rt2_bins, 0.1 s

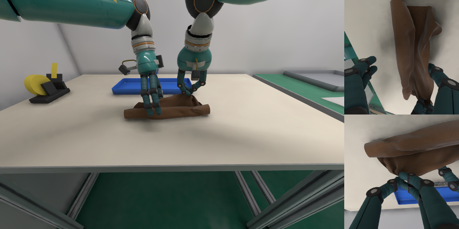R 574 -58 69, 38 0 -92, 2 100 1, 0, tips 0 -7 146, 12 3 147, -12 3 147. L 512 45 47, -24 -20 -95, 97 -6 -23, 108, tips 0 63 146, 12 -62 147, -12 -62 147. Base. Head 0 34. Camera 195 0 224, 83 0 -56, 0 -100 0

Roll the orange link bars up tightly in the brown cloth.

0 128 128 128 128 128 128 255 128 128 128 128 128 128 128 128 128 126 128 131 128 128 128 36 128 128 128 128 128 128 128 128 128 128 128 128 128 128
